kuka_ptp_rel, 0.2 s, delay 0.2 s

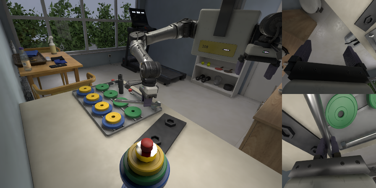R joints 77 29 -94 84 76 -78 -93, 580 -143 99, 4 -2 -100, -50 -87 -1, 15. L joints 88 55 -76 131 97 -100 97, 383 217 307, 0 0 -100, 34 -94 0, 94. Torso joints 384. Base. Camera 1082 203 479, -70 -53 -48, -63 78 6

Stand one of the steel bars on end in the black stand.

R: PTP_REL {A1 1.14, A2 -2.30, A3 -3.02, A4 1.64, A5 -11.42, A6 4.41, A7 -0.34}
R: GRIP(0.4)
L: PTP_REL {A1 0.06, A2 -0.01, A3 0.05, A4 -0.01, A5 0.10, A6 -0.05, A7 0.02}
